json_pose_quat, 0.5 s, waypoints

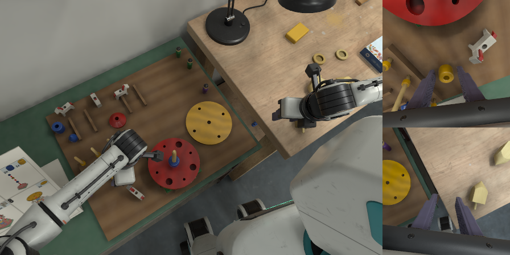R 367 -169 153, 24 -9 -97, -34 -94 0, 42. L 377 361 35, 3 32 -95, -99 10 0, 50. Base. Camera 177 234 871, 31 -17 -94, -31 -95 7
{"right": {"position": [0.367, -0.169, 0.153], "rotation": [0.022, 0.977, -0.169, 0.128], "gripper": 0.042}, "left": {"position": [0.377, 0.361, 0.035], "rotation": [0.122, -0.660, 0.733, 0.112], "gripper": 0.050}, "base": [0.000, 0.000, 0.000]}

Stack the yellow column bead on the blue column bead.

{"left": {"position": [0.378, 0.360, 0.036], "rotation": [0.121, -0.664, 0.730, 0.111], "gripper": 0.025}}
